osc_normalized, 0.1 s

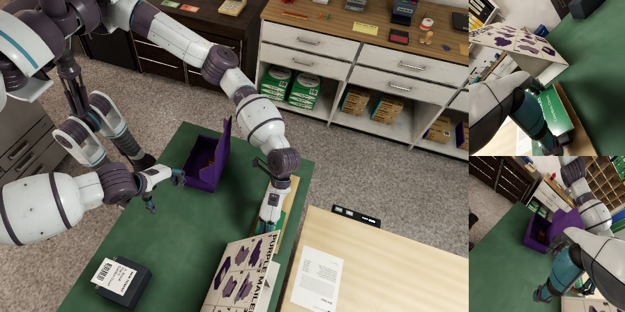R 466 -256 1015, 17 -3 -99, 20 98 1, 96, tips 21 -1 153, 30 116 155, 5 116 155. L 812 -159 878, 17 1 -99, -3 100 1, 119, tips 21 18 150, 30 -135 151, 6 -134 152. Base. Camera 821 -627 1879, -19 56 -81, 94 35 3

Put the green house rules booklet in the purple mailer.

[0.000, 0.000, 0.000, 0.000, 0.000, 0.000, -0.54, 0.001, 0.012, 0.001, -0.001, -0.014, -0.001, 0.000, 0.000, 0.000, 0.000, 0.000, 0.000, 0.000, 0.000, 0.000, -0.83, -0.001, -0.015, -0.002, 0.000, -0.044, -0.022, 0.000, 0.017, -0.002, 0.000, 0.000, 0.000]
